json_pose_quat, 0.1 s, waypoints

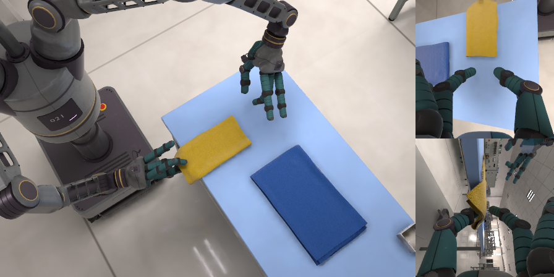R 545 310 789, 34 94 0, 0 0 100, 23, tips 0 -27 232, 37 162 209, 0 24 235, -37 164 207. L 495 695 935, 22 -50 -84, -97 0 -25, 49, tips 0 40 231, 37 -164 206, 0 -37 234, -37 -161 209. Camera 1093 176 2396, -34 17 -93, 54 84 -5
{"right": {"position": [0.545, 0.310, 0.789], "rotation": [0.124, 0.123, 0.695, 0.697], "gripper": 0.023, "thumb": [0.000, -0.027, 0.232], "index": [0.037, 0.162, 0.209], "middle": [0.000, 0.024, 0.235], "ring": [-0.037, 0.164, 0.207]}, "left": {"position": [0.495, 0.695, 0.935], "rotation": [0.096, 0.653, -0.701, 0.270], "gripper": 0.049, "thumb": [0.000, 0.040, 0.231], "index": [0.037, -0.164, 0.206], "middle": [0.000, -0.037, 0.234], "ring": [-0.037, -0.161, 0.209]}}

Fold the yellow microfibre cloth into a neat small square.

{"right": {"position": [0.545, 0.305, 0.791], "rotation": [0.124, 0.129, 0.698, 0.694], "thumb": [0.000, -0.026, 0.232], "index": [0.037, 0.164, 0.207]}, "left": {"position": [0.495, 0.694, 0.936], "rotation": [0.096, 0.654, -0.701, 0.268], "gripper": 0.050, "thumb": [0.000, 0.041, 0.231], "index": [0.037, -0.164, 0.207], "middle": [0.000, -0.038, 0.235], "ring": [-0.037, -0.165, 0.206]}}
